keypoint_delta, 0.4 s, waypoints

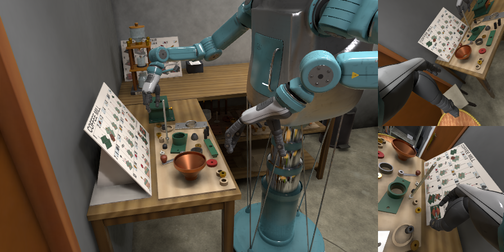R -177 447 1066, 1 100 0, -47 0 -89, 28, tips 15 17 124, 15 76 125, 6 44 74. L 140 347 544, 0 100 0, 95 0 -31, 96, tips 15 12 123, 21 -106 124, 4 -106 125. Base. Camera 588, -2 46 89, 100 5 0

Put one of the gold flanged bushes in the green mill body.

R500500501502500504498500496t500500500i500500500m500500500 L500499501500501500500501500 B510557473
